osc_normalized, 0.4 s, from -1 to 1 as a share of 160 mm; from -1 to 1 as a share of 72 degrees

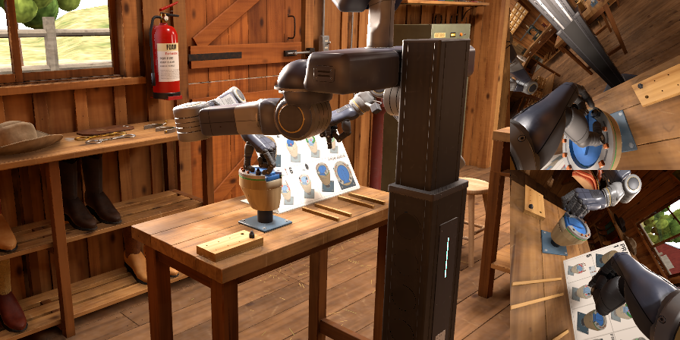R 370 -245 1018, 25 0 -97, 63 76 16, 0, tips 21 44 80, 17 48 125, 7 44 74, -10 40 66, -22 39 60. L 407 34 965, 0 0 -100, 99 16 0, 19, tips 15 -22 106, 17 -67 107, 7 -44 74, -10 -39 64, -21 -39 59. Base. Camera -748 1137 1394, 71 -66 -25, -69 -73 -1

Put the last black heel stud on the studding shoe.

[0.001, -0.003, -0.001, 0.000, 0.000, 0.000, 1.00, 0.000, 0.000, 0.000, 0.000, 0.000, 0.000, 0.000, 0.000, 0.000, 0.000, 0.000, 0.000, 0.000, 0.000, 0.000, -0.110, 0.153, 0.133, 0.002, 0.000, 0.212, 0.71, 0.013, -0.034, 0.000, 0.000, 0.000, 0.000, 0.000, 0.000, 0.000, 0.001, -0.003, 0.006, 0.000, 0.000, 0.000, 0.000, 0.000, 0.000]
